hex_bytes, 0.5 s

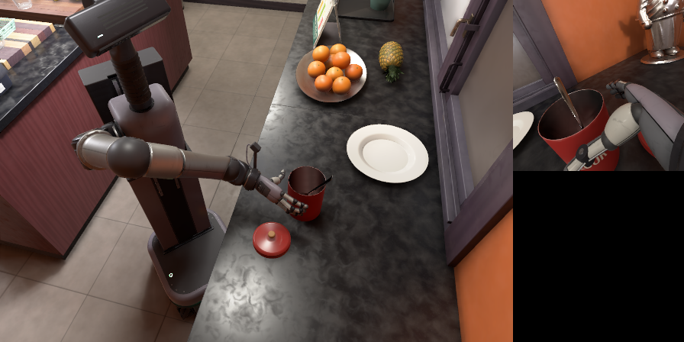R 88 792 585, 85 41 34, 37 0 -93, 81, tips 13 -30 90, 18 109 91, 3 109 91, -11 110 89. Camera 909, -2 77 64, 100 3 0

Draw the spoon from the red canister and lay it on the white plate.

9707EB7198316137F5000800800800800800800800800800800800800
